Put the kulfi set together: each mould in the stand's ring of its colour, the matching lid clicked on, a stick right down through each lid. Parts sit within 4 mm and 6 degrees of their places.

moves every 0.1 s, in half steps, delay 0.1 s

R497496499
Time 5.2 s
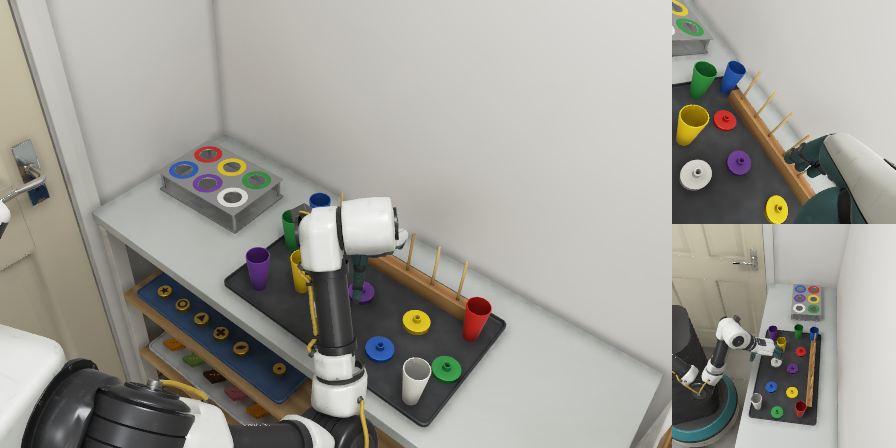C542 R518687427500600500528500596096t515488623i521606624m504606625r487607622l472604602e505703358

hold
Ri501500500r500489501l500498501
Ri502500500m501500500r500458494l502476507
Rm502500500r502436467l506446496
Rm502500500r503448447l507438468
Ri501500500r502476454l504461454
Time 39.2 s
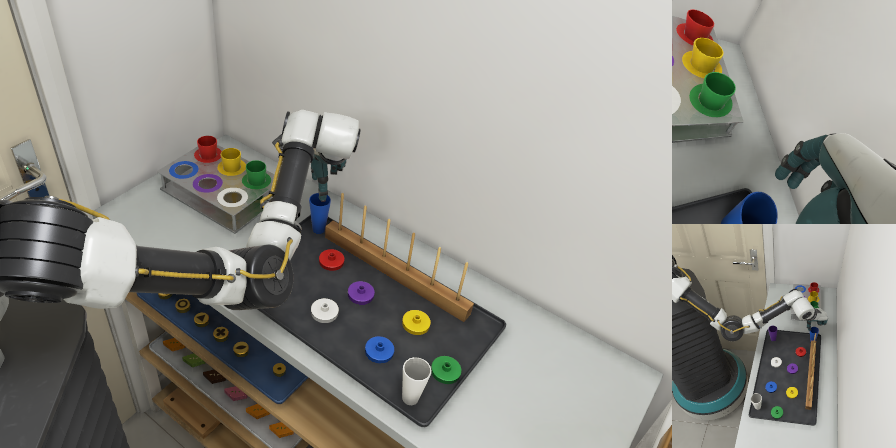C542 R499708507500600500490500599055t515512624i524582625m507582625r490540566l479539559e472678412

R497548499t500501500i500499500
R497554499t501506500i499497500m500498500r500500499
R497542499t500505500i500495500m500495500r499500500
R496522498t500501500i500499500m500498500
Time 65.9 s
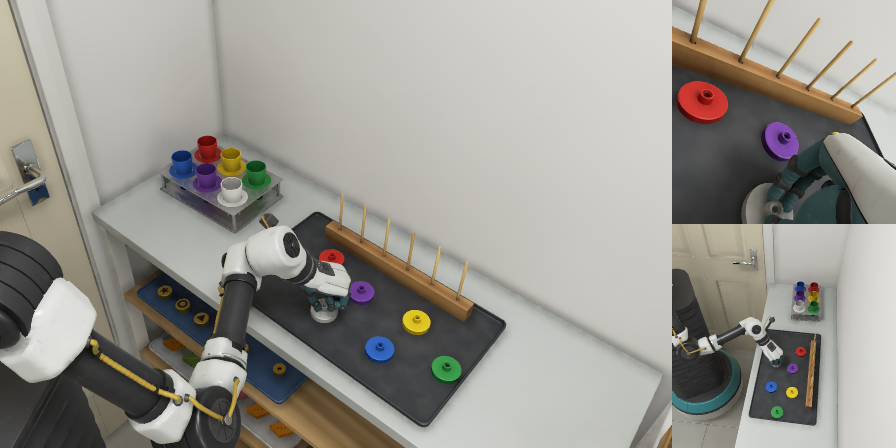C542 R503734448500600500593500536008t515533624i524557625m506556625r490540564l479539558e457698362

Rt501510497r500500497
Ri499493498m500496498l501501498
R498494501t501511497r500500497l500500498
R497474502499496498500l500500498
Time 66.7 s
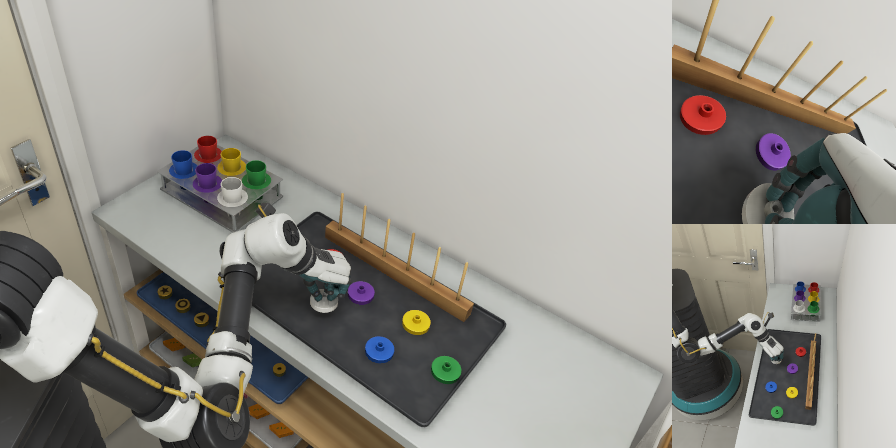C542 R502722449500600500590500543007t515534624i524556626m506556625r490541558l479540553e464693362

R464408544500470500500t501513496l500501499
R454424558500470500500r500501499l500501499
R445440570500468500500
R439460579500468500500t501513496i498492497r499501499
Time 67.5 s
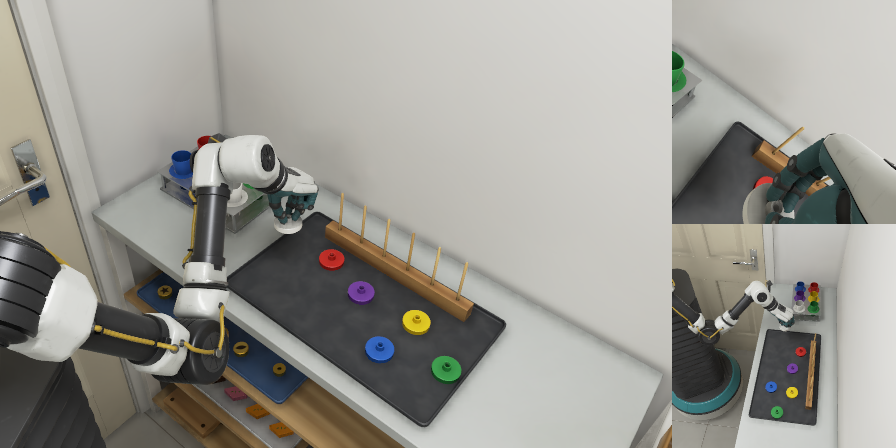C542 R481699478500600500560500580006t515535624i524556626m506556625r489543556l478542551e444694397

R432496583500466500500
R434496582502468499500
R434498582502470499500
R433500581502472499500
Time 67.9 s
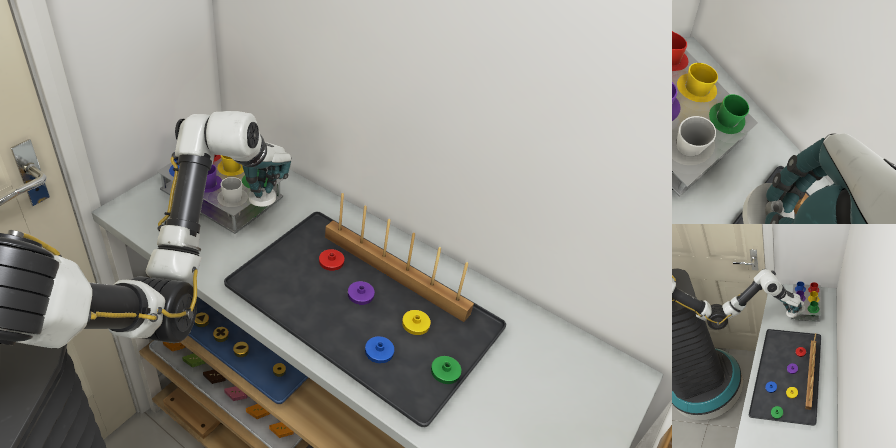C542 R466699497501600499538500592006t515535624i524556626m506556625r489543556l478542551e432689412

R434500580501472502500
R442502572501476502500
R452504559502482499500
R467508538502490499500
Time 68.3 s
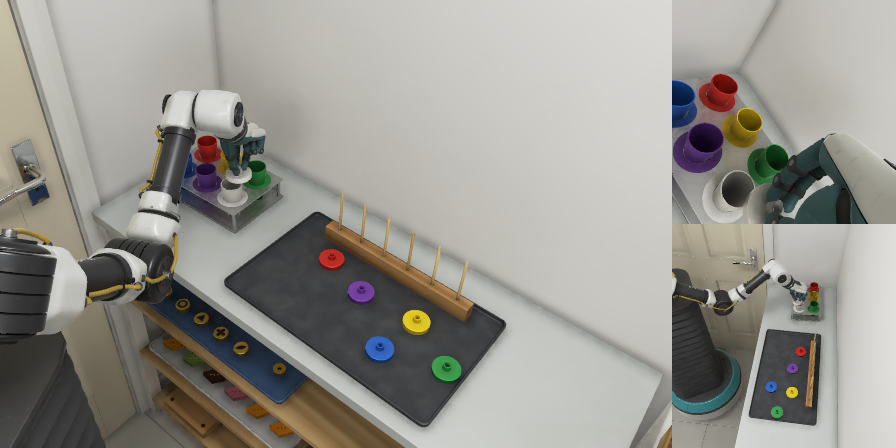C542 R453701514500600499520501598006t515535624i524556626m506556625r489543556l478542551e424680422

R481508519503494501500
R492504505
R497498499
hold
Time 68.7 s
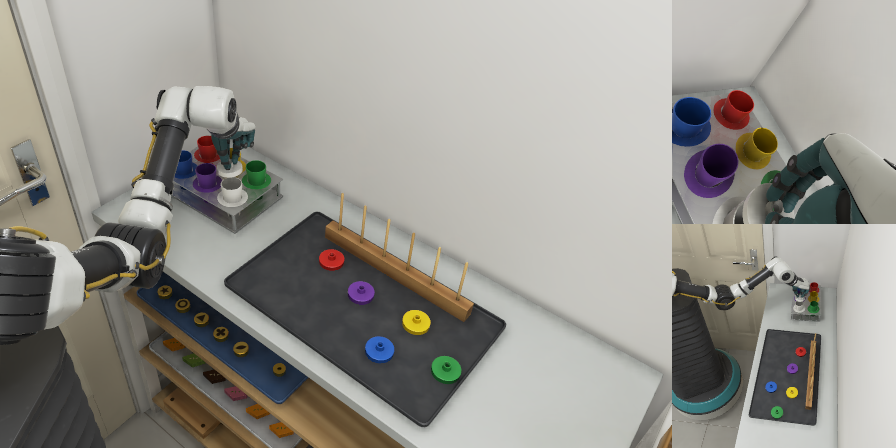C542 R450702519500600500515500599006t515535624i524556626m506556625r489543556l478542551e423679423

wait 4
R498496497
hold
hold
R500516496504500502500
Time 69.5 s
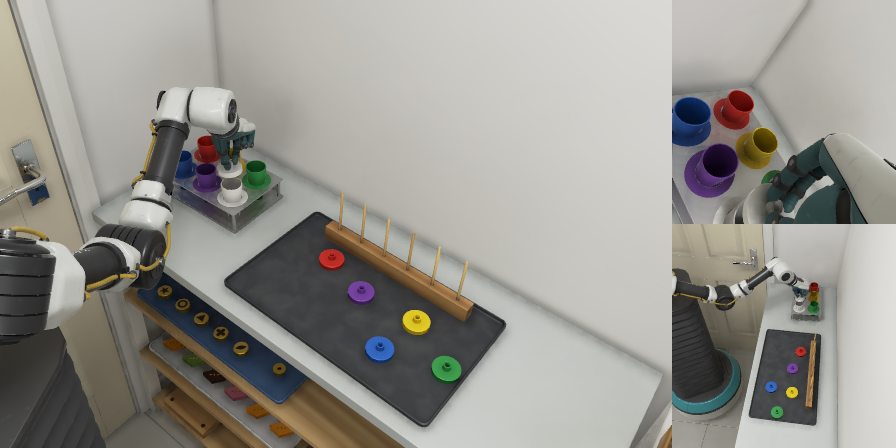C542 R450702519500600500515500599006t515535624i524556626m506556625r489543556l478542551e423680423

R501536494508500505500
R501538494
R499528498503500501500
R496522498
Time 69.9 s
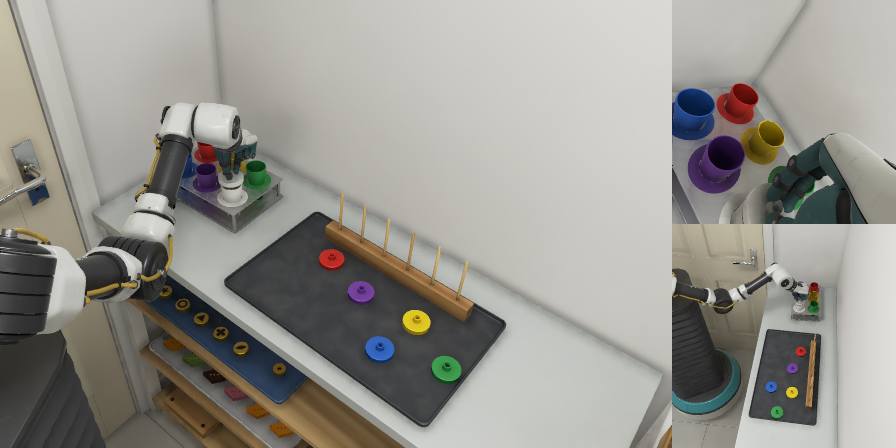C542 R451710518498600504515497599006t515535624i524556626m506556625r489543556l478542551e424683420

R496516498
R497514499499500498500
R497518499496500498500
R496524498493500497500
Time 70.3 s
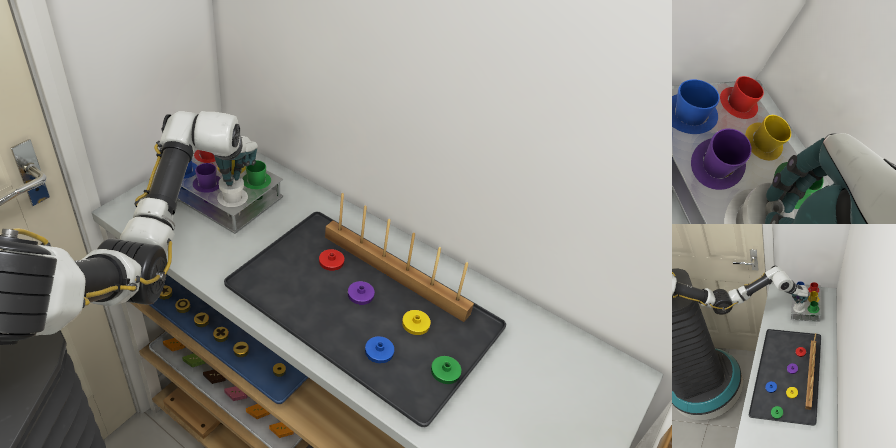C542 R450713518499600503515497599006t515535624i524556625m506556625r489543556l478542551e423683420

R496532498493500497500
R496532498
hold
hold
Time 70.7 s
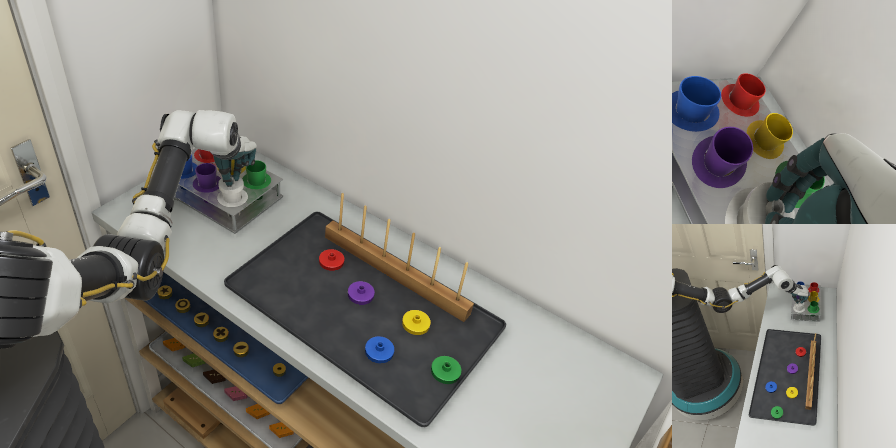C542 R450714518500600502515498599006t515535624i524556625m506556625r489543556l478542551e423682421

R498514497
R498500497t501510497i498494498m500496498
R497496499497500499500t500503499i499498499m500498499
R496496498t500499500i500501500m500501500
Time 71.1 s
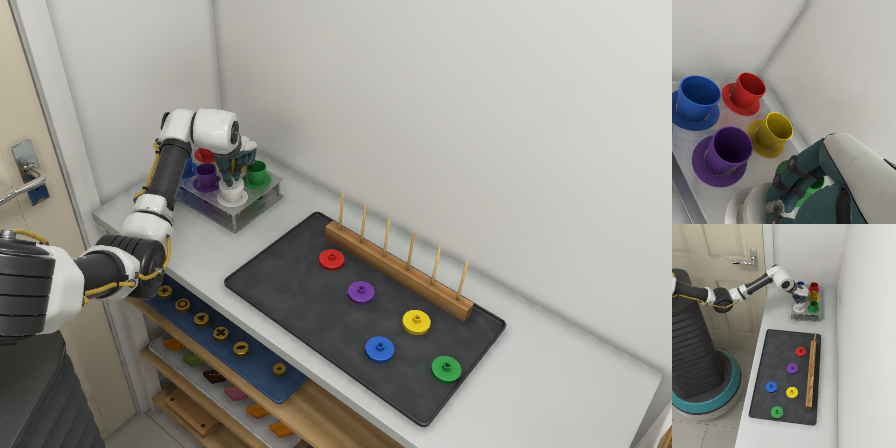C542 R451713519500600500515500599007t515534624i524556625m506556625r489543556l478542551e423682421

Rt500497500i500503500m500504500
Rt500496500i500505500m500506500
Rt500494500i500509500m500509500r500500503l501498502
Rt500496500i500509499r500499504l501497503
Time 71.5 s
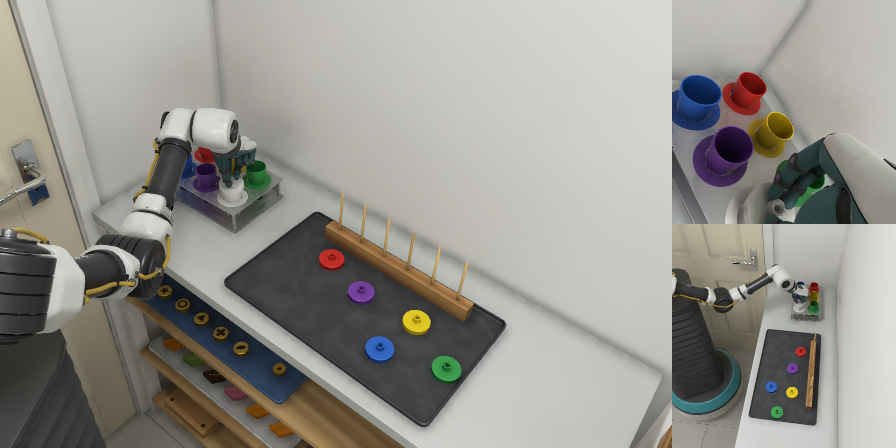C542 R450713518500600500515500599017t515530624i524561625m506561625r489543556l478541551e423682421

Rt500499500i500505500r500498507l500499504
R497492499i500501500m501501500r500499504l500499503
R498474497r500501504
R506454491500504500500r500500502l501500502
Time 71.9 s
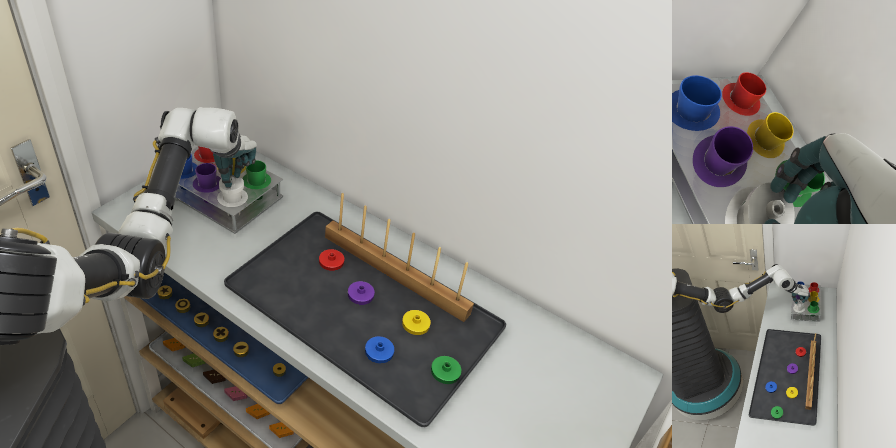C542 R450712518500600500515500599022t515529624i524566625m506566625r490541563l478539556e423682421

R531448473500510500500i500499500r500500502l501500502
R555452453500514500500
R570466439500518500500r500500501l500500502
R577478435500520500500r500499501
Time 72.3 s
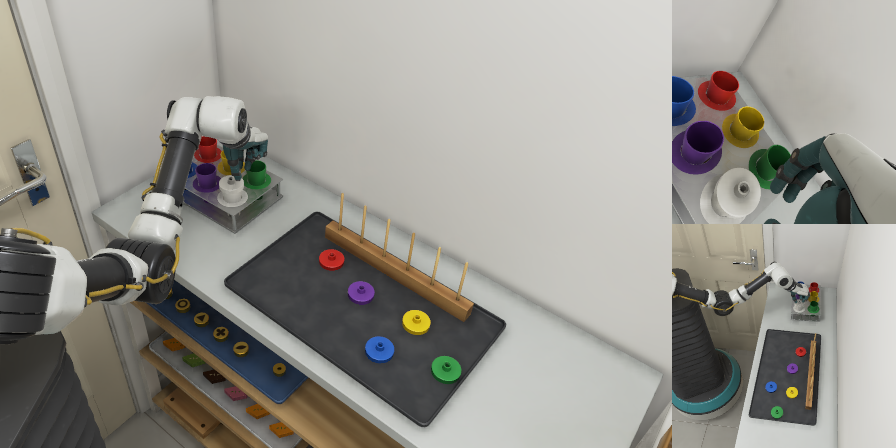C542 R459703511500600500523500597022t515529624i524565625m507566625r490541564l479539557e427683419

R579488434499520498500l500500502
R577492435499522498500r500499501
R575494436500524500500
R577494435500524500500
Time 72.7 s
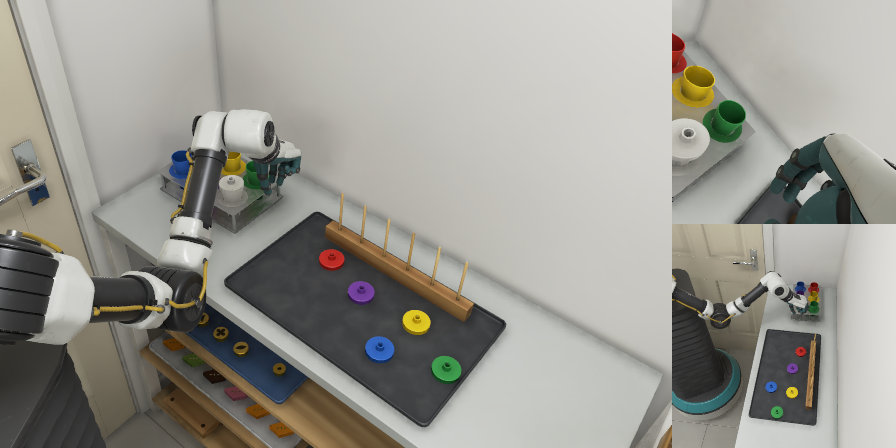C542 R479701495500600500541500591022t515529624i524565625m507566625r490540566l478539560e443689407

R579494434500524500500
R579496434500524500500
R577496435500524500500
R579496434499524498500
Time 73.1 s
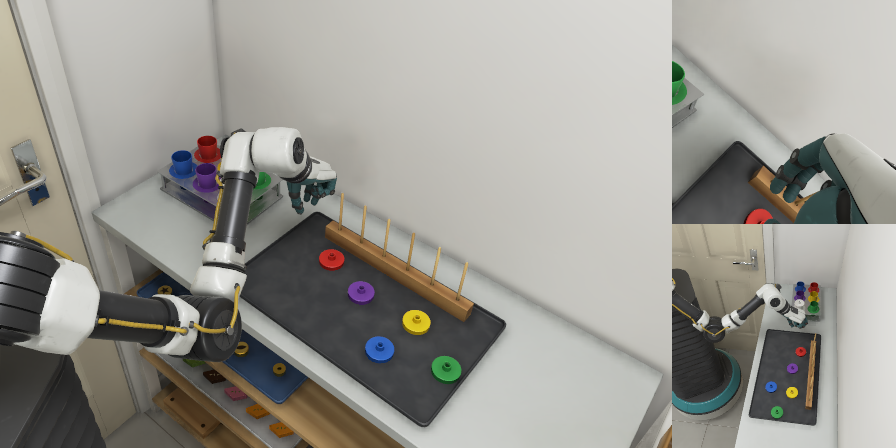C542 R496701481500600500558500582022t515529624i524565625m507566625r490540566l478539560e458689393

R577502435499524498500
R574512437500522500500
R571530441500522500500
R564548448500522500500
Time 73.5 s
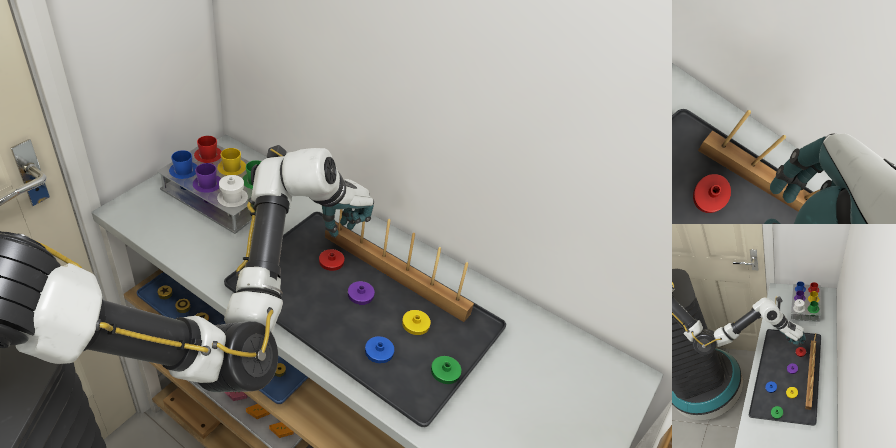C542 R513705467500600500571500571022t515529624i524565625m507566625r490540566l478539560e471684378

R548568460500520500500
R531578473500516500500
R514572484499514498500
R503552493499510498500
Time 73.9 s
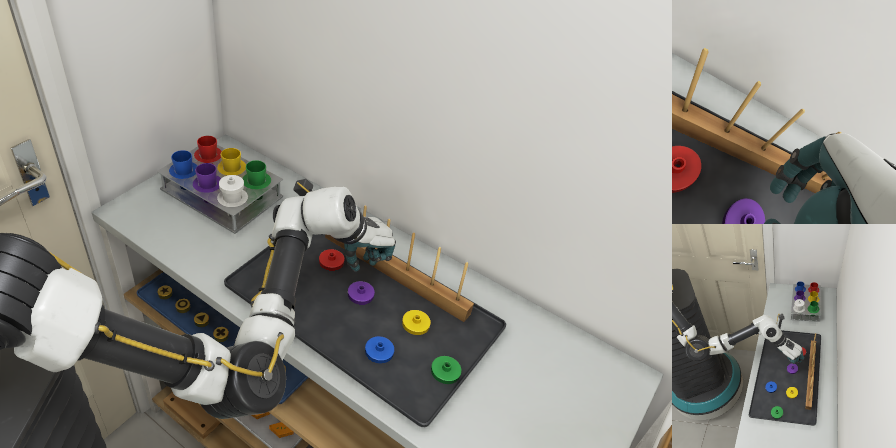C542 R522721460500600500580500561022t515529624i524565625m507566625r490540566l478539560e470686372

R497526499
R497506499
hold
hold
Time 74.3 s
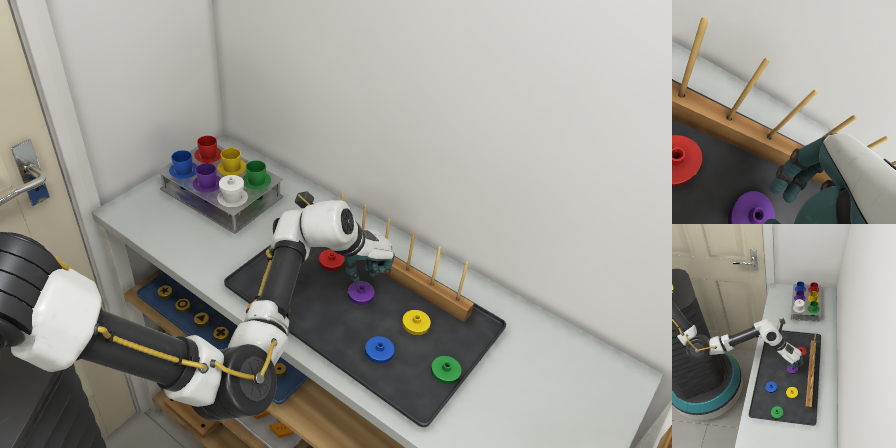C542 R522725460500600499581500559022t515529624i524565625m507566625r490540566l478539560e468688372

R497516499
R498536501502500499500i500501500m500501500
R498542501t500504499i499498500m500499500l501500499
R497532499t500504500i500496500m500496500l501500500
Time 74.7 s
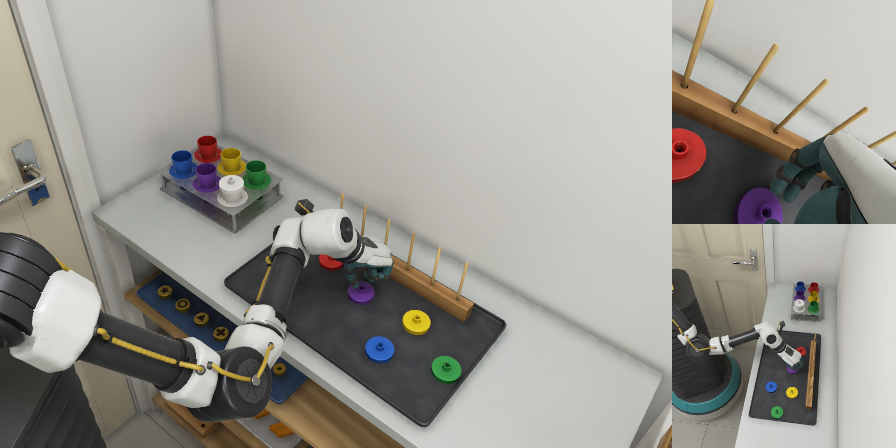C542 R522731460500600500581500559021t515529624i524565625m507566625r490540566l478539559e466690373

R497518499
Ri500496500m500496500
R499498498t500503500i500496500m500496500
Rt500503500i500496500m500496500
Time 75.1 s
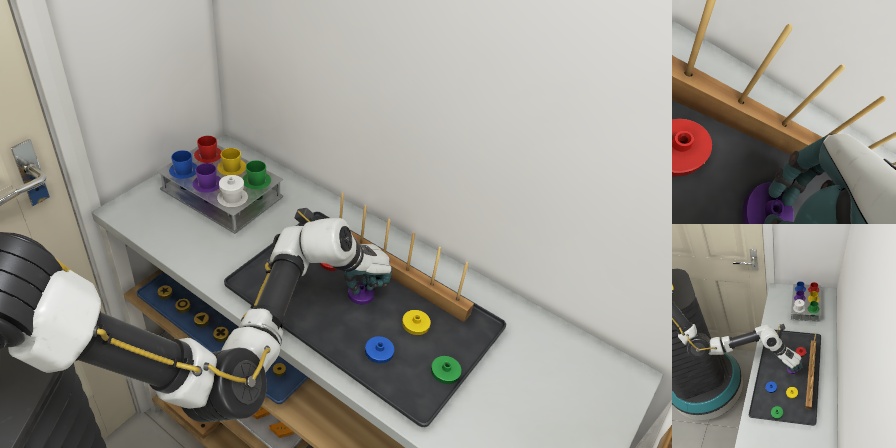C542 R522734460500600500581499559013t515533624i524560625m507561625r490540566l479539559e465691373

Rt500504500i500495500m500496500
Rt500499500i499500500m500496500
Rt500501500i500499500m499500500
Rt501506498i499497499m500498499r500500499l500500499
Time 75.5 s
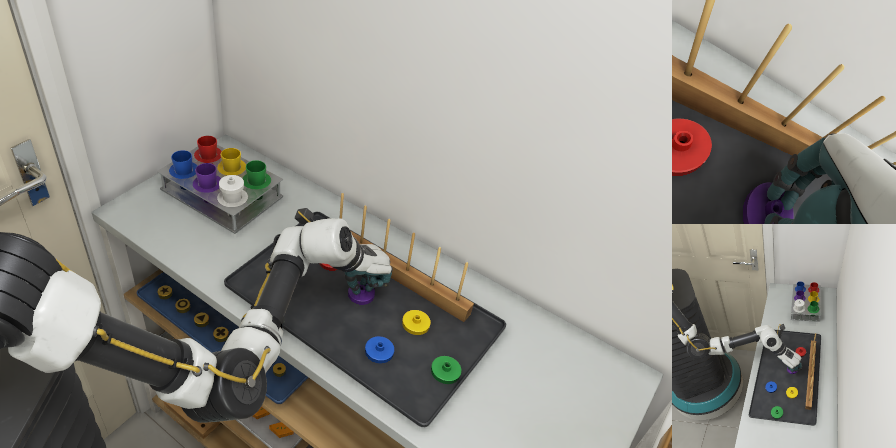C542 R522734460501600500581499559010t515533625i524559626m506557625r490540566l479539559e465691373

Rt501512496i499494498m500497498r500500497l500500497
Rt501511497i499495498l501500497
Ri499494498m500496498r500500497
Rr500500497l501501497
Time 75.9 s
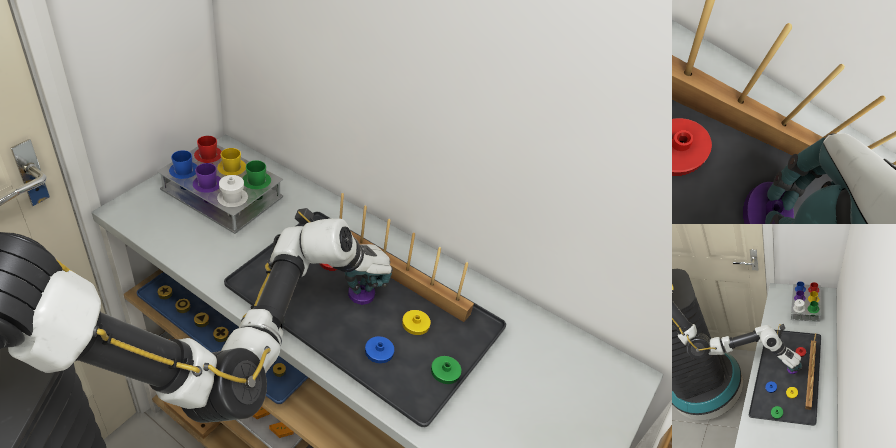C542 R522734460501600500581500559007t515536624i524558625m507558625r490540563l479539557e465691373

hold
R497492499t500510497m499495498r500500497
R496474500500498500500r500501497l500500498
R496448500500494500500t500511497l500500498
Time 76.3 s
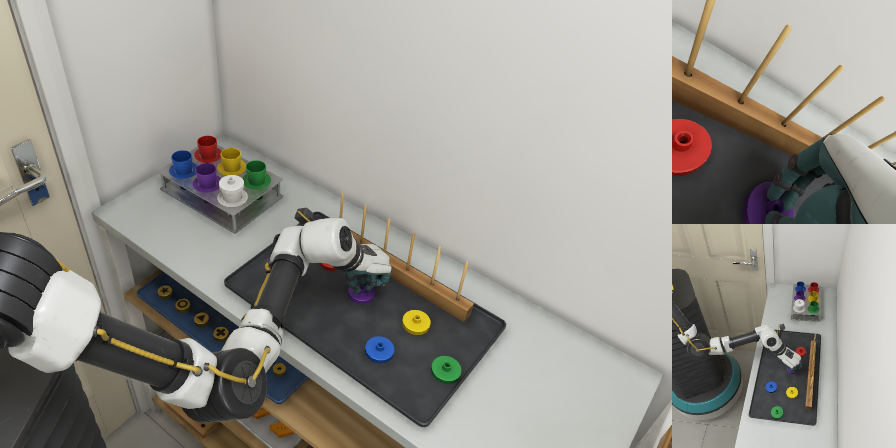C542 R521732460500600500580500560007t515536624i524557625m506557625r490540560l479540554e466690373

R492422505500486500500r500501497l500500498
R483404511498480501500i499494498l500501498
R469398522498478501500t501512496m500494498r500501498
R455408533500476500500i498493497m500494497
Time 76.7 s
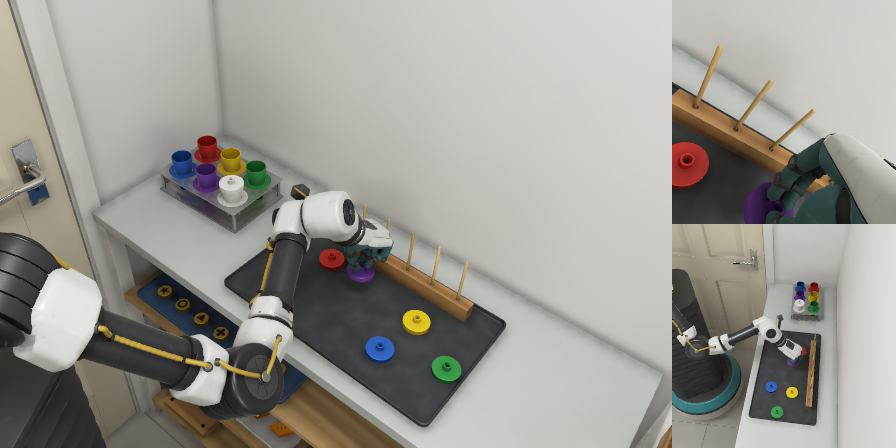C542 R518714463500600500572500570006t515536624i524557625m506558625r490541557l478541551e472684373

R441424545500472500500t501513495i498492497m500493497r500501499l500501499
R428438555501472502500r499502499
R423458561501472502500l500501500
R419472563500470500500
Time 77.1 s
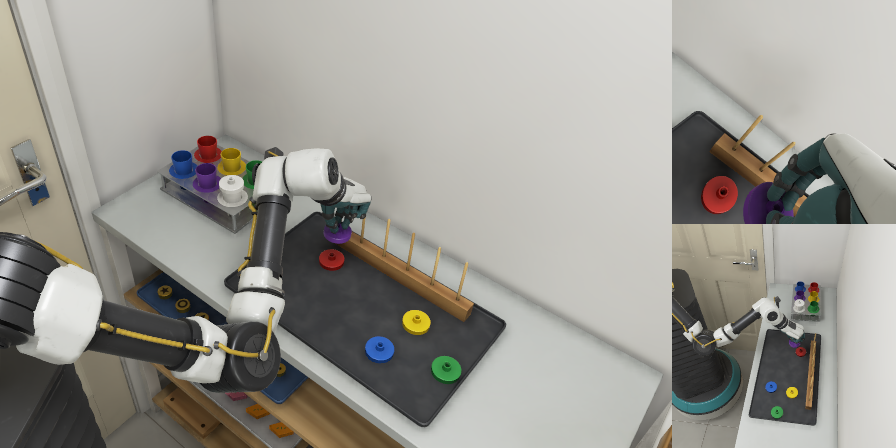C542 R504701475500600500555500583006t515536624i524557625m506557625r490543556l478542551e466686385

R416484565500470500500
R416492565500470500500
R413496565500468500500
R415498564500468500500
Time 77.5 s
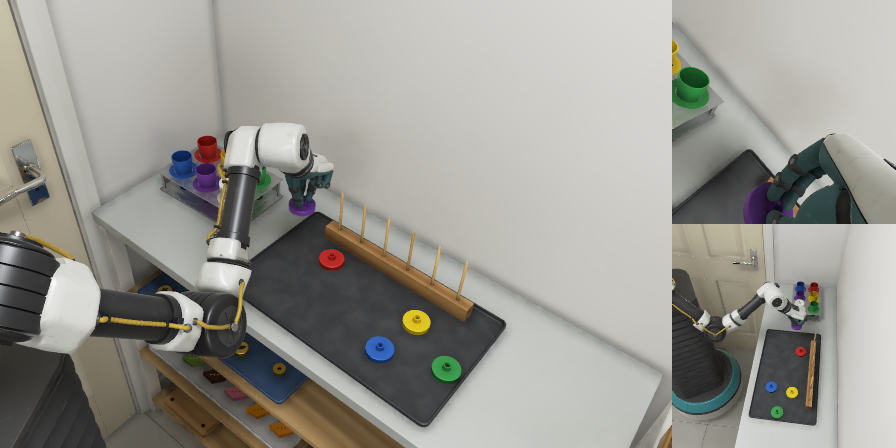C542 R486699490500600500534500594006t515536624i524557625m506557625r489543556l478542551e452688401

R415498564500470500500
R415496564500470500500
R413496565503470501500
R414496566503470501500
